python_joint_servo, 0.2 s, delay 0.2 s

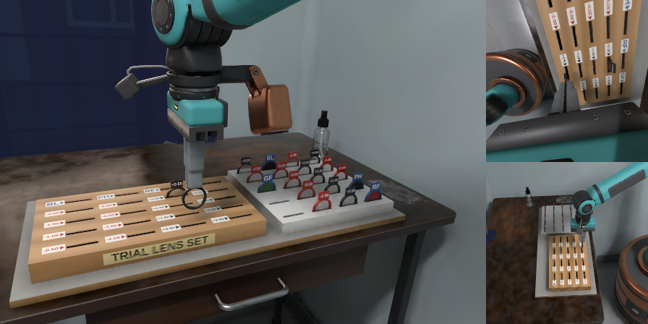R joints -19 -5 115 0 70 109, 557 172 119, 0 0 -100, 100 1 0, 2. Camera 68 317 338, 85 -39 -35, -40 -92 4
arm.servo_j([-0.335, -0.090, 2.003, -0.002, 1.227, 1.895])
arm.gripper.move(0.002)

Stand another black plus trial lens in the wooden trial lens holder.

arm.servo_j([-0.335, -0.069, 2.058, -0.002, 1.150, 1.895])
arm.gripper.move(0.000)
